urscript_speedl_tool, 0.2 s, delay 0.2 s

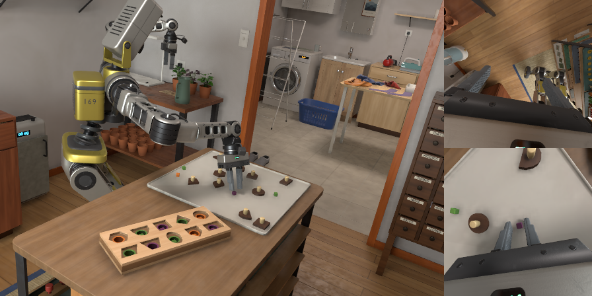R 135 649 1292, 21 93 -31, -83 0 -56, 26. L -238 401 2145, 0 100 0, 37 0 -93, 110. Base. Camera 690, 5 36 93, 99 -13 0

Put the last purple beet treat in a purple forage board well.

speedl(in_tool([-0.003, 0.001, 0.006, 0.00, 0.00, 0.00]), a=5) # right
rq_move(195) # right
speedl(in_tool([0.000, 0.000, 0.000, 0.00, 0.00, 0.00]), a=5) # left
rq_move(0) # left
set_base([0.000, 0.000, 0.00])
